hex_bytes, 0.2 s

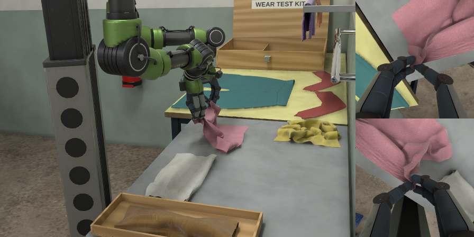R 40 501 1412, 8 100 -2, 43 -5 -90, 0, tips 0 -10 144, 12 2 145, -12 2 143. L 100 501 1584, 17 98 6, -79 18 -59, 0, tips 0 6 145, 12 -6 147, -12 -6 146. Base. Camera 1405, -2 34 94, 100 5 0

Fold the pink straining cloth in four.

75B76491384379C85DFFF8008008008008008008008008007408998FE77E78B77AFFF800800800800800800800800800800800800
